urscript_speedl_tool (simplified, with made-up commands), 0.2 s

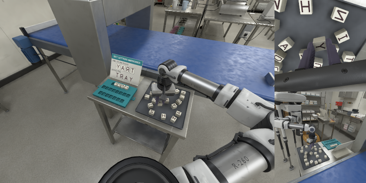R 128 507 412, 0 100 1, -100 0 -4, 25. Base. Head 2 46. Camera 559, 0 72 70, 100 0 0

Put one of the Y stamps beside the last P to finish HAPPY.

speedl(in_tool([-0.049, 0.076, -0.034, 0.01, 0.00, 0.51]), a=5)
rq_move(255)
set_base([0.000, 0.000, 0.00])
set_head([0.00, 0.00])
